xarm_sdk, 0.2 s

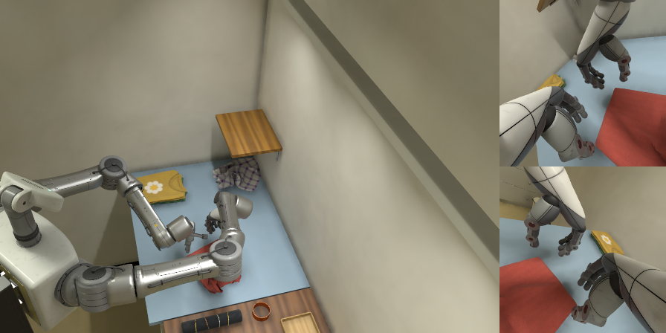R 684 -197 889, 0 -7 -100, -3 100 -7, 39, tips 14 23 134, 25 78 135, 7 78 135, -12 79 131. L 567 -149 891, -5 -5 -100, -79 -61 6, 45, tips 14 -20 134, 25 -81 136, 7 -81 136, -11 -82 131. Base. Camera -293 -977 2435, 61 41 -68, 61 -79 7
right.set_servo_cartesian([683.8, -197.0, 889.2, -175.9, 0.1, -178.4])
right.set_gripper_position(316)
right.move_thumb(14.1, 23.4, 134.3)
right.move_index(24.9, 78.0, 135.2)
right.move_middle(6.8, 78.3, 135.5)
right.move_ring(-11.8, 78.6, 131.4)
left.set_servo_cartesian([567.5, -149.4, 890.9, 176.3, -0.4, -52.5])
left.set_gripper_position(367)
left.move_thumb(13.6, -20.4, 134.2)
left.move_index(25.1, -81.3, 135.6)
left.move_middle(6.6, -81.2, 135.8)
left.move_ring(-11.5, -81.6, 131.1)
base.move(0.0, 0.0, 0.0)

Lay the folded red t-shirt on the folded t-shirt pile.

right.set_servo_cartesian([683.7, -196.3, 881.0, -175.9, 0.2, -178.4])
right.set_gripper_position(318)
right.move_thumb(14.3, 23.6, 134.3)
right.move_index(24.8, 78.1, 135.2)
right.move_middle(6.8, 78.4, 135.4)
right.move_ring(-11.7, 78.7, 131.4)
left.set_servo_cartesian([567.2, -153.9, 882.9, 175.8, -0.1, -48.0])
left.set_gripper_position(368)
left.move_thumb(13.7, -19.9, 134.2)
left.move_index(25.0, -80.6, 135.6)
left.move_middle(6.5, -81.6, 135.8)
left.move_ring(-11.4, -81.7, 131.1)
